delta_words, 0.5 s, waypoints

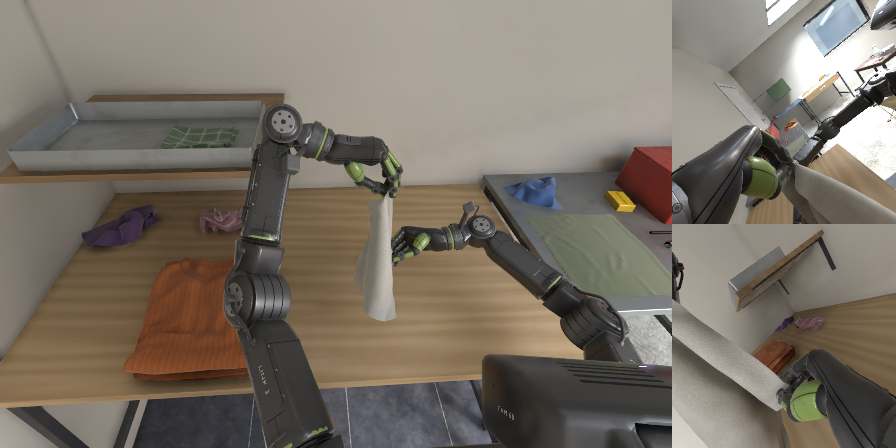R 145 612 598, -70 28 -66, -69 1 73, 0, tips 16 48 121, 21 58 126, 4 54 124, -12 52 121, -27 54 109. L 98 388 552, 50 86 -3, -86 50 4, 0, tips 15 -48 120, 23 -58 125, 4 -57 125, -12 -52 122, -28 -54 110. Base. Camera 777, 1 65 76, 100 -1 0

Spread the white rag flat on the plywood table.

R right 0t503520490i499482493m501495498r500499500l500499500 L right 0 open 1t503482490i498516493m501507497r500500500l500500500 B500500500
